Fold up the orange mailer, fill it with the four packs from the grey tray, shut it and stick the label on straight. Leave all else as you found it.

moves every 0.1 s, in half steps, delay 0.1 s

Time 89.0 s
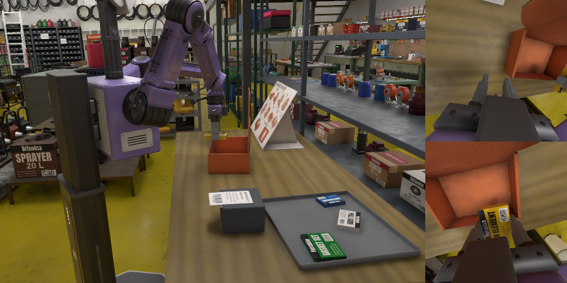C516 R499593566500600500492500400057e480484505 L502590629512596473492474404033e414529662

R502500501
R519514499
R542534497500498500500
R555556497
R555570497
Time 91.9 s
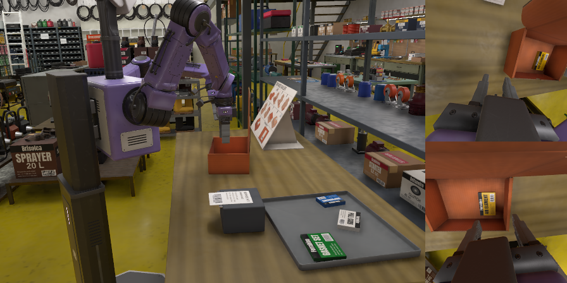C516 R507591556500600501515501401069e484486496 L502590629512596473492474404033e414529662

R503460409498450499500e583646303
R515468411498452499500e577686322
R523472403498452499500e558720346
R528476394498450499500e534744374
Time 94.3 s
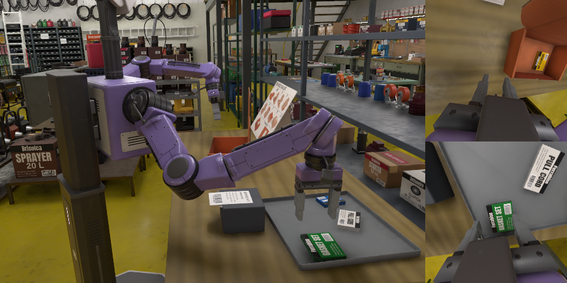C516 R559608428499600502600501508069e480581439 L502590629512596473492474404033e414529662

hold
R502500492497498497500
hold
hold
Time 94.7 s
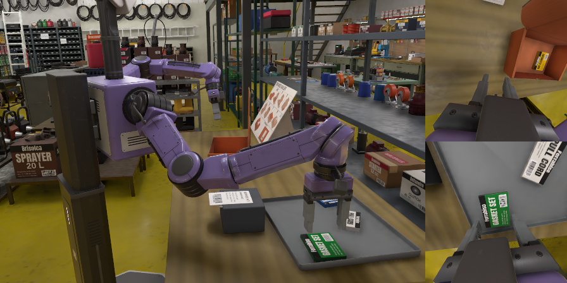C516 R561610423500600500599500512069e483580440 L502590629512596473492474404033e414530662

hold
R500526508500506500520e489500495
R498552514500510500500e480500490
R497566512500510500500e476500489
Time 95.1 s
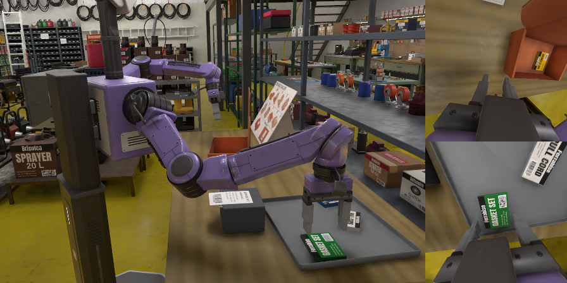C516 R561612424500600500600500510088e483580440 L502590629512596473492474404033e414529662

R498562506e480500490
R499550502e486498492
R500538500e491496493
hold
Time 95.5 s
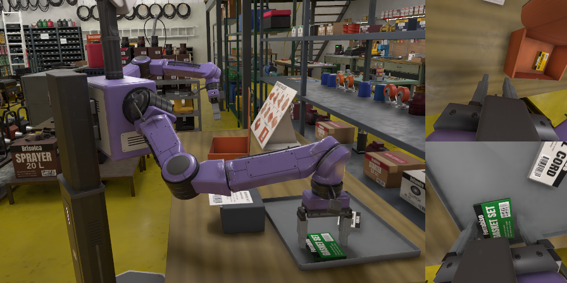C516 R561622425500600500600500507089e479580438 L502590629512596473492474404033e414530662

R500508500
hold
hold
R500504500500500500497
hold
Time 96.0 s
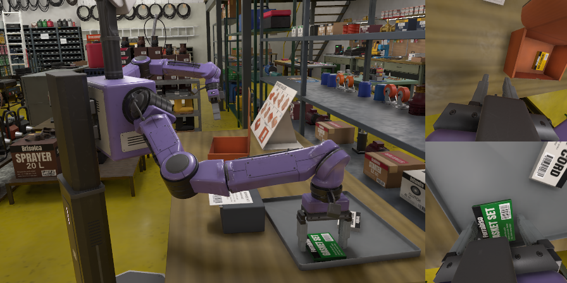C516 R561624425500600500600500507089e479580438 L502590629512596473492474404033e414530662

R500504500500500500497
hold
R500504500500500500497
hold
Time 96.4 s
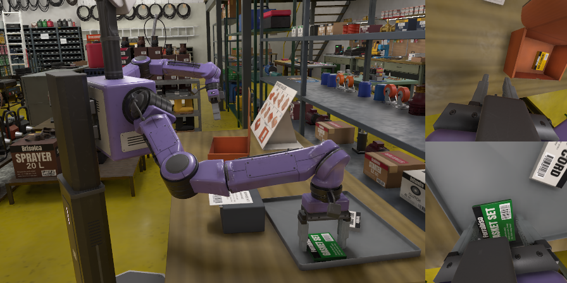C516 R561624425500600500600500507084e479580438 L502590629512596473492474404033e414530662

R500504500500500500497
hold
R500504500500502500497
hold
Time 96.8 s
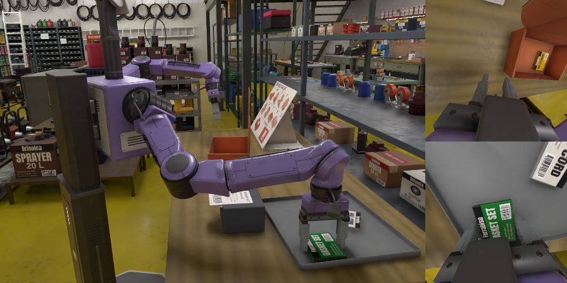C516 R561624425500600500600500507078e479580438 L502590629512596473492474404033e414530662

R500504500500500500497
R500504500500500500500
R500502500
R500486500
R499466502
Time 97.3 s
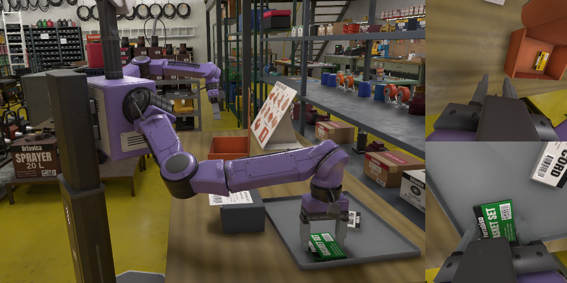C516 R561624425500600500600500507074e479580438 L502590629512596473492474404033e414530662

R491440516500504500500
R481422538500506500500
R464416569500512500500e476482483
R452416596500516500500e468478481
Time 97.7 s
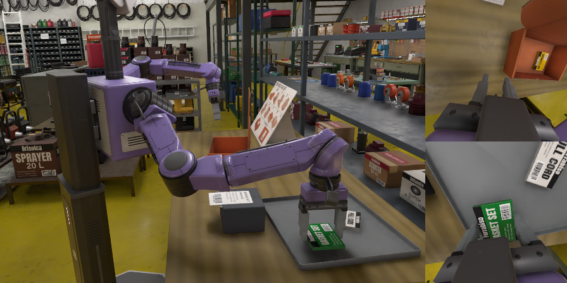C516 R560616428500600500600500505074e477577436 L502590629512596473492474404033e414530662

R441418612499520502500e465470478
R436420621501522502500
R434422623501524502500
R433424625501524502500
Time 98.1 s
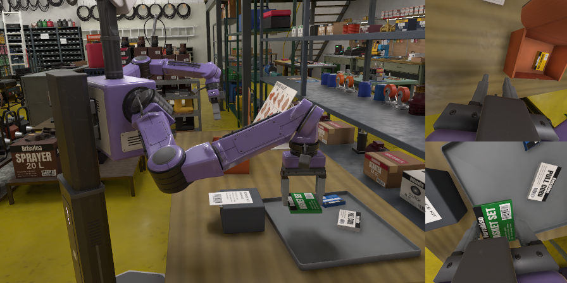C516 R551601445501600499600499494074e472573432 L502590629512596473492474404033e414529662

R431426626501526502500
R429428625501528502500
R427432627501530502500
R427436627501530502500
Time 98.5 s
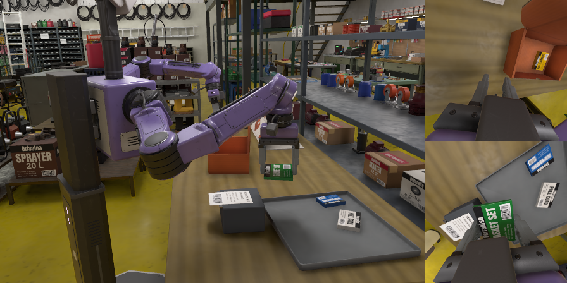C516 R539589466501600499598499479074e469563429 L502590629512596473492474404033e414529662

R424440628502534501500
R422444630502536501500
R419452633501540502500
R418462635501544502500
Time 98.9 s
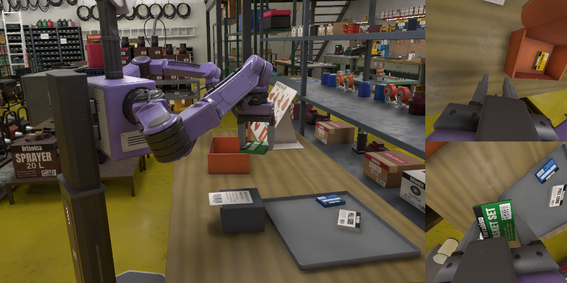C516 R527578487501600499592499460074e474553429 L502590629512596473492474404033e414529662

R419474637501548502500
R423484638502552501500
R429500640502556501500
R435514642502558501500
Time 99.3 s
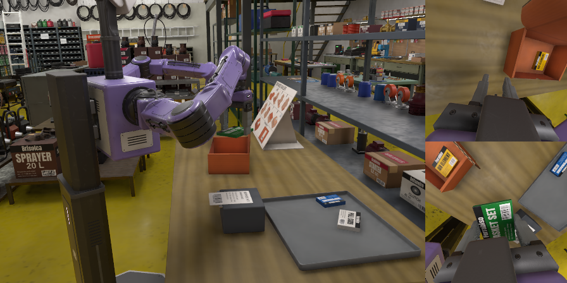C516 R513573510501600499578499437074e488547436 L502590629512596473492474404033e414529662

R446532645504560501500
R458542646504560501500
R473552646502560501500
R485556648502556501500
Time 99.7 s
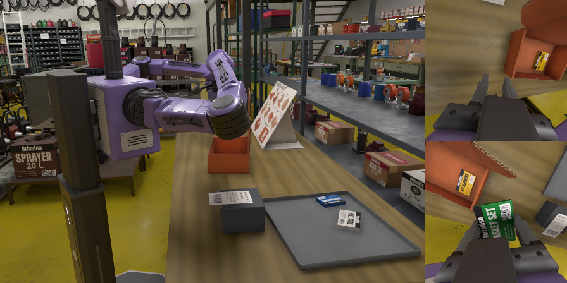C516 R504577534500600499552499414074e510548455 L502590629512596473492474404033e414529662

R499560649502552501500
R509560650502550499500e549520643
R518558649502546499500e532526642 L500500500
R524556648502544499500e519530637
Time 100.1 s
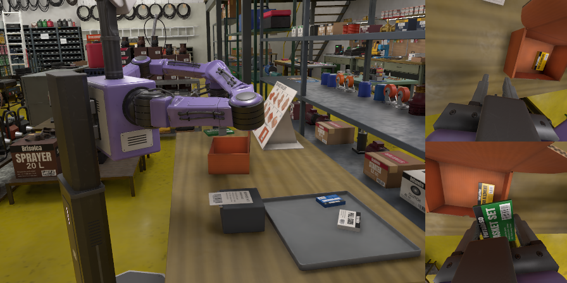C516 R503587559499600499522499403074e522550480 L502590629512596473492474404033e414530662

R528550649502540499500e507526635 Le499502502
R530546642502536499500e498522624
R523532602502524499500e494518586
hold
